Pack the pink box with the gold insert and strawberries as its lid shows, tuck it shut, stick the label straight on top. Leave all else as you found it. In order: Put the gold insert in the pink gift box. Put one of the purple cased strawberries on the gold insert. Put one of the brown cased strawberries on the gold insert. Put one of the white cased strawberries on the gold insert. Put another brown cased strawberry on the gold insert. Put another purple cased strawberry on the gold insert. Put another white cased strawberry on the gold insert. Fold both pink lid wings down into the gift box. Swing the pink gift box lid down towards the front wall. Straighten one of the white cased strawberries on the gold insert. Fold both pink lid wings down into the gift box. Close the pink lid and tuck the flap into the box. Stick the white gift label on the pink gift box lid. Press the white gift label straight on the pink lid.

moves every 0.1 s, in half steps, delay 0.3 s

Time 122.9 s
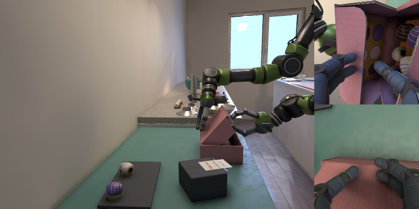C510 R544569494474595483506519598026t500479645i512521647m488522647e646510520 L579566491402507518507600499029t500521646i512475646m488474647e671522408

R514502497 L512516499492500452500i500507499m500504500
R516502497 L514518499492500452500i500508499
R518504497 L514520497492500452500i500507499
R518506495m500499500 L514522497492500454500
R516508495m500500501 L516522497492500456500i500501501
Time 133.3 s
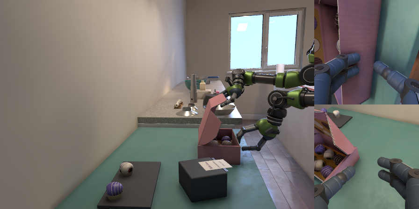C510 R577555546423554467461500592036t500473645i512526647m488526646e682521528 L585587486421559517558581487022t500520645i512481647m488481646e670522411

L514484497t500509500i500491500m500489500
L524466495502498500500t500512500i500488500m500483500
L532450492508494498500t500510500m500483500
L530444493516486497500m500494500
L516452495524478495500m500501500
L500466500530474493500m500504500
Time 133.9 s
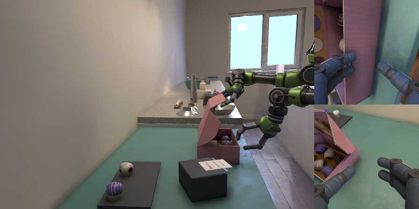C510 R577556546423554467461500592036t500473645i512526647m488526646e682521528 L587583486421559517558581489043t500530646i512472647m488468647e672522409

L488476503532470490500
L484480505534470490500
L484480505534470492500
L484482503534470492500
L484482503534470492500
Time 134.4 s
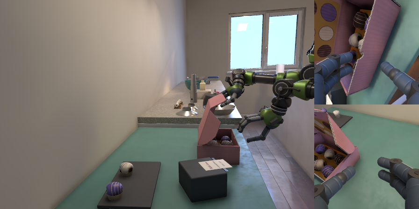C510 R577556546423554467461500592036t500473645i512526647m488526646e682521528 L587575486421560514562576519045t500532646i512469647m488469647e673522407

L484482503534470490500
L484480503534470490500
L484480503534470492500
L482480505534468492500
L482482503534468492500
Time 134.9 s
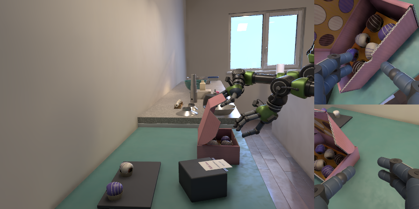C510 R577555546423554467461500592036t500473645i512526647m488526646e682521528 L584572486422562512560565547045t500532646i512469647m488469647e674522407

L480484505534470492500
L476490505534470492500
L466496506534470490500
L458502508534470490500
L454506508534470492500
